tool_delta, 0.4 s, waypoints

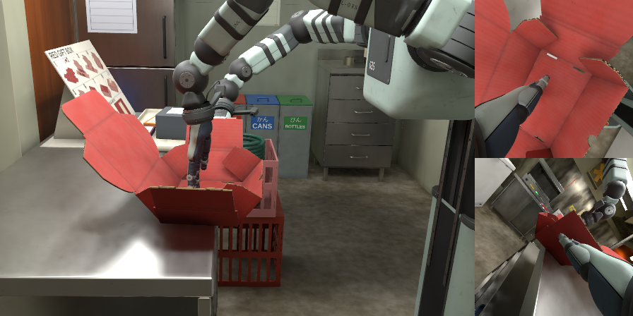R -34 362 1149, -5 93 -35, -12 -36 -93, 24, tips 46 87 62, 22 121 81, 3 127 88, -15 122 82. L -16 327 916, 74 65 -18, 63 -76 -16, 25, tips 47 -87 62, 23 -120 82, 4 -129 85, -15 -122 82. Base. Camera 1244, 1 31 95, 100 -2 0

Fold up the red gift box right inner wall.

R504541529502500500501t500500501i500500500m501503494 L499500510493500500485t500500500i500500500m500512510r499500500 B500500500
